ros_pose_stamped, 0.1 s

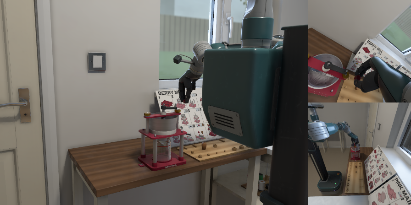R 485 -110 265, 1 0 -100, 99 -15 0, 11, tips 16 32 125, 24 57 126, 6 60 125, -10 43 56, -22 42 51. Base. Camera -410 549 445, 86 -49 -18, -49 -87 2
pose: {position: {x: 0.4850, y: -0.1102, z: 0.2646}, orientation: {x: 0.759, y: 0.652, z: 0.004, w: 0.000}}
gripper: {position: 0.0114}
thumb: {thumb_x: 0.0156, thumb_y: 0.0319, thumb_z: 0.1248}
index: {index_x: 0.0239, index_y: 0.0570, index_z: 0.1264}
middle: {middle_x: 0.0063, middle_y: 0.0596, middle_z: 0.1248}
ring: {ring_x: -0.0098, ring_y: 0.0434, ring_z: 0.0557}
little: {little_x: -0.0217, little_y: 0.0418, little_z: 0.0508}
base: {forward: 0.0000, left: 0.0000, turn_left: 0.000}

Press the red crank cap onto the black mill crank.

pose: {position: {x: 0.4887, y: -0.0573, z: 0.2873}, orientation: {x: 0.761, y: 0.649, z: 0.004, w: -0.001}}
gripper: {position: 0.0000}
thumb: {thumb_x: 0.0175, thumb_y: 0.0464, thumb_z: 0.1205}
index: {index_x: 0.0218, index_y: 0.0473, index_z: 0.1231}
middle: {middle_x: 0.0061, middle_y: 0.0542, middle_z: 0.1224}
ring: {ring_x: -0.0100, ring_y: 0.0430, ring_z: 0.0557}
little: {little_x: -0.0213, little_y: 0.0418, little_z: 0.0508}
